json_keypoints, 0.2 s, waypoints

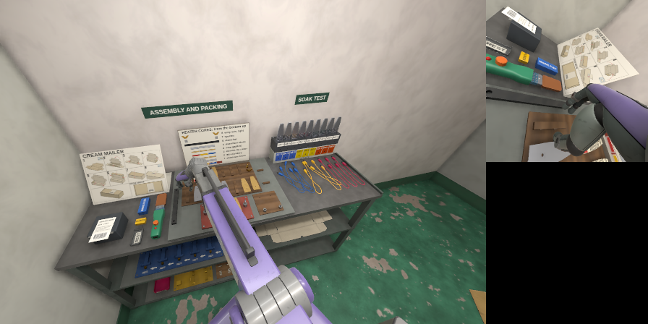R 715 -76 918, 6 -6 -100, 87 49 2, 45, tips 15 18 122, 24 78 123, 7 78 123, -8 32 78, -18 33 70. Base. Camera 21 114 1618, 59 -52 -62, -66 -75 0
{"arm": {"points": [708.3, -69.5, 1037.8, 686.9, -92.5, 917.5, 743.6, -60.4, 919.0], "thumb": [14.9, 17.6, 121.8], "index": [24.1, 77.6, 123.0], "middle": [6.7, 77.8, 122.5], "ring": [-8.3, 31.8, 78.2], "little": [-18.5, 32.6, 70.4]}, "base": [0.0, 0.0, 0.000]}

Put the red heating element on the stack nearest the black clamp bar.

{"arm": {"points": [707.8, -69.5, 1037.6, 686.7, -92.4, 917.3, 742.9, -60.5, 918.7], "thumb": [14.8, 17.9, 121.8], "index": [24.0, 77.8, 123.0], "ring": [-8.2, 31.7, 77.9], "little": [-18.0, 32.0, 70.1]}, "base": [55.1, 78.6, -0.114]}
